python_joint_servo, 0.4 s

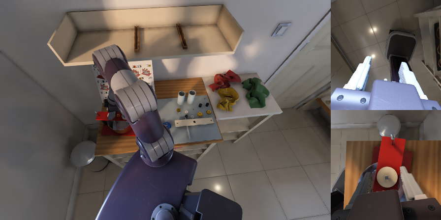R joints 32 30 42 88 67 29 -136, 452 -318 173, 35 31 -88, 65 -76 0, 59. L joints 17 -11 33 133 0 25 -17, 261 249 293, 0 0 -100, 0 -100 0, 60. Torso joints 833. Base. Head -67 58. Camera -30 -64 894, 21 -48 -85, -92 -40 0
right.servo_j([0.565, 0.516, 0.728, 1.534, 1.176, 0.511, -2.367])
right.gripper.move(0.059)
left.servo_j([0.297, -0.189, 0.574, 2.314, 0.001, 0.443, -0.298])
left.gripper.move(0.060)
torso.move(0.833)
base.move(0.000, 0.000, 0.000)
head.move(-1.161, 1.013)

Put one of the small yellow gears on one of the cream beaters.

right.servo_j([0.675, 0.390, 0.621, 1.726, 0.978, 0.538, -2.105])
left.servo_j([0.295, -0.189, 0.574, 2.314, 0.001, 0.444, -0.296])
head.move(-1.159, 1.012)
